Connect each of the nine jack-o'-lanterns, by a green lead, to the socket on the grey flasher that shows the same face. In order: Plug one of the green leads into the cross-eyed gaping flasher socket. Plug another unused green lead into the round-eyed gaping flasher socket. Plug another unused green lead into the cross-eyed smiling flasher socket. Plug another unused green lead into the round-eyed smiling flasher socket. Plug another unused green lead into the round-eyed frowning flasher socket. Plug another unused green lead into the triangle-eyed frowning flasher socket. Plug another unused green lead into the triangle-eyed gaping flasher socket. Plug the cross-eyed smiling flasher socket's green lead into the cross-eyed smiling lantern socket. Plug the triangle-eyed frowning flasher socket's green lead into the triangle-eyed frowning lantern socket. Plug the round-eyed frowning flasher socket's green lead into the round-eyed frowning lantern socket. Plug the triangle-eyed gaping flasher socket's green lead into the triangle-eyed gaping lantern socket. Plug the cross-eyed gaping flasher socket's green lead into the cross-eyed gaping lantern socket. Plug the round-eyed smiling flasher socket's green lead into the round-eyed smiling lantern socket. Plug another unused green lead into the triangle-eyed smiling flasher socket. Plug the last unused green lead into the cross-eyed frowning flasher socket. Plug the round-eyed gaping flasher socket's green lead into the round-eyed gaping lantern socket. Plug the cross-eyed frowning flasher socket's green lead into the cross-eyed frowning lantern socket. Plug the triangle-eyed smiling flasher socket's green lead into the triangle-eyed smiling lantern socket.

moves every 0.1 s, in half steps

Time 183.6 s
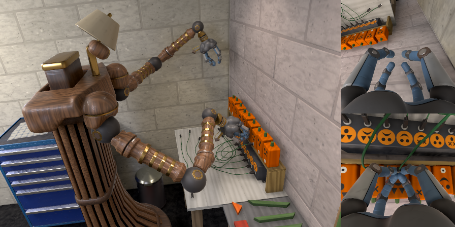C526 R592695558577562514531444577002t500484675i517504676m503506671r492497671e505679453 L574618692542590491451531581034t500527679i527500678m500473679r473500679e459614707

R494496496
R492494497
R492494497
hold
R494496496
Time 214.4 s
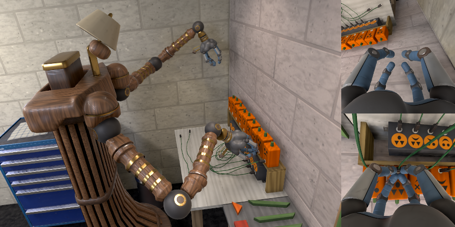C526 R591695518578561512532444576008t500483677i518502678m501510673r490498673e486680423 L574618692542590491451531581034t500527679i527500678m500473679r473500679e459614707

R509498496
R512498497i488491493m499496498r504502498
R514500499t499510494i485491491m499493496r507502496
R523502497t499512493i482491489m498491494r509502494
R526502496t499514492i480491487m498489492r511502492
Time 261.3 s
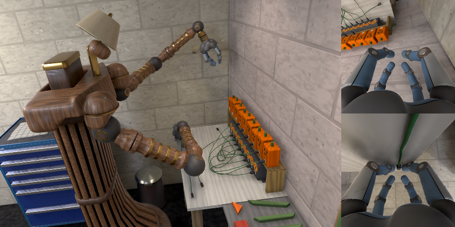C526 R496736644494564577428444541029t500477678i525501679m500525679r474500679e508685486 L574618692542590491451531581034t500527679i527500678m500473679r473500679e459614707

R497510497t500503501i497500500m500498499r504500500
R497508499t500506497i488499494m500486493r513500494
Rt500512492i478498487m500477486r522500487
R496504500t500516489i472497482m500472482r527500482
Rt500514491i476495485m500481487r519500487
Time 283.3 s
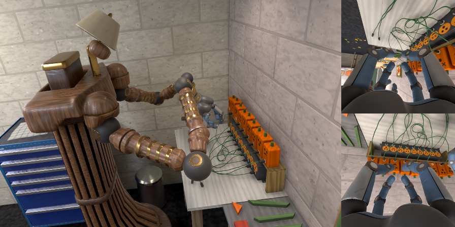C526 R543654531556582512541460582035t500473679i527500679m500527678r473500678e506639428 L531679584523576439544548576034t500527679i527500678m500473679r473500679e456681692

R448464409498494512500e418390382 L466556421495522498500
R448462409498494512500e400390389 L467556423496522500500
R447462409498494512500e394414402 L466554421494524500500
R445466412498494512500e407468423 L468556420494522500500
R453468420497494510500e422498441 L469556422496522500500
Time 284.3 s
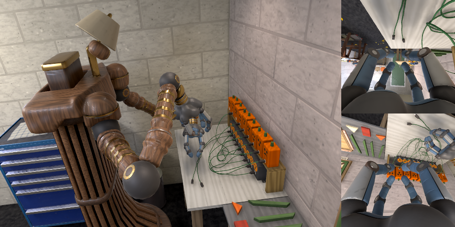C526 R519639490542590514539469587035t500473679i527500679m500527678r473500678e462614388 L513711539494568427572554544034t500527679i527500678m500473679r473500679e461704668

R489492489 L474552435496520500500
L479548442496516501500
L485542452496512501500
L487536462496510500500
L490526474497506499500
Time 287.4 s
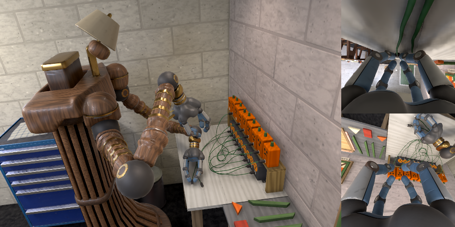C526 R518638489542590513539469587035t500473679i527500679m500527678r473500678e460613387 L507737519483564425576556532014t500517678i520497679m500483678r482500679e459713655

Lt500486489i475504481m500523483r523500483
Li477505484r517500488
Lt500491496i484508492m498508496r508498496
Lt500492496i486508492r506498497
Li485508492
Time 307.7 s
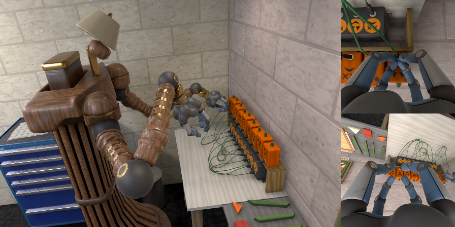C526 R518638489542590513539469587035t500473679i527500679m500527678r473500678e459613387 L586696657579561501456556570003t500516675i517496676m503493671r493503671e443704680

hold
Lt500486492i476504485r513497491
L499498498t500493496i488502493m499506496r506499496
Lt500501500i500501500m500501500r500500501
L499498498i501500500m500499500r499500500
Lt500501500i501500500m500498500r499500500
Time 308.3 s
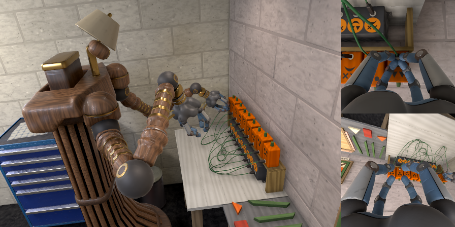C526 R518638489542590513539469587035t500473679i527500679m500527678r473500678e459613387 L586695657579561501456556570007t500518676i520495677m503492672r491503672e443704680

L496496500t500501499i501500499m500498499r498500499
L493494499t500503499i502500499m500497499r497500499
L487486499t500503499m500497500r497500500e500492511
L480476499t500503500e499490513
L470470499t500501500
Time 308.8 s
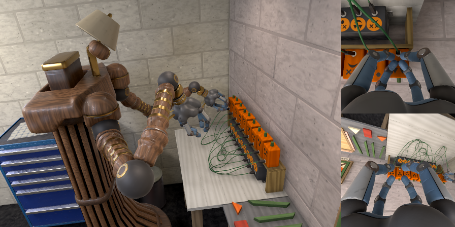C526 R518638489542590513539469587035t500473679i527500679m500527678r473500678e459613387 L583692657579561501456556570014t500522675i521495676m503488671r488503672e443704681

L459466499t500502502i503502501m498492504r492498504
L442462500t500503503i504503502m498489506r489498506
L428462497t500504502i504504502m498488506r488498505
L423466496t500503502i503503502m498492504r492498504
L423470496t500502501i502502501m499495502r495499502e464504508
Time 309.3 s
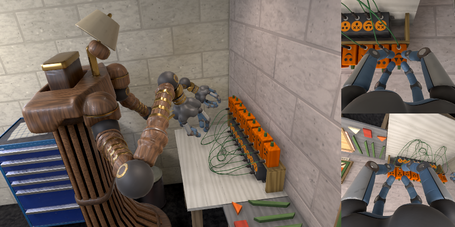C526 R518638489542590513539469587035t500473679i527500679m500527678r473500678e459613387 L565682656579561501456556570031t500526679i526500679m501475678r475500678e435706682

L429476496m499497501r497499501
L438480497i501500500
L449486497
L458488497
L468490500
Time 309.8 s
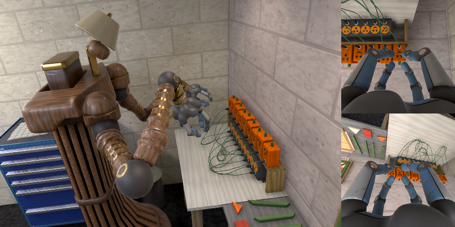C526 R518638489542590513539469587035t500473679i527500679m500527678r473500678e459613387 L551678655579561501456556570034t500527679i527500679m500473678r473500679e427708683

L477494501
L489496500
L496498500
hold
hold
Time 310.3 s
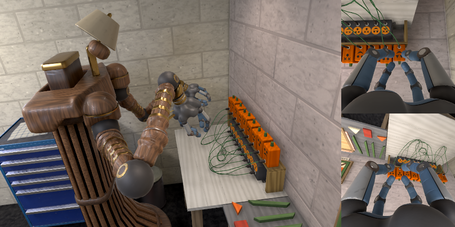C526 R518638489542590513539469587035t500473679i527500679m500527678r473500678e460613387 L549677655579561501456556570034t500527679i527500679m500473678r473500679e426708683

hold
hold
hold
hold
hold
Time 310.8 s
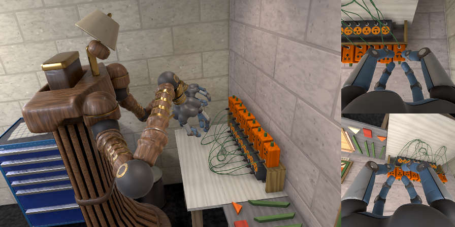C526 R518638489542590513539469587035t500473679i527500679m500527678r473500678e460613387 L549677655579561501456556570034t500527679i527500679m500473678r473500679e426708683

done
